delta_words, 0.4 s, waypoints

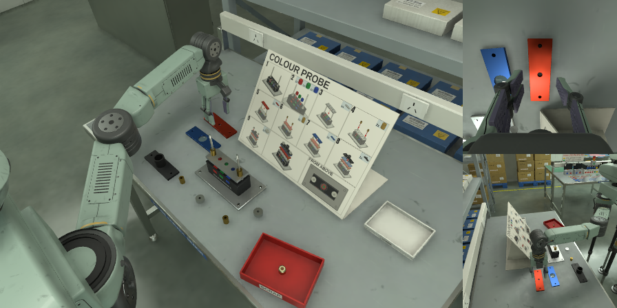R -132 763 928, 0 100 0, 80 0 60, 56. Base. Camera 820, -8 72 69, 99 11 0

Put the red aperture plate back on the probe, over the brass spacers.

R down 36 tipaway 0 B500500500
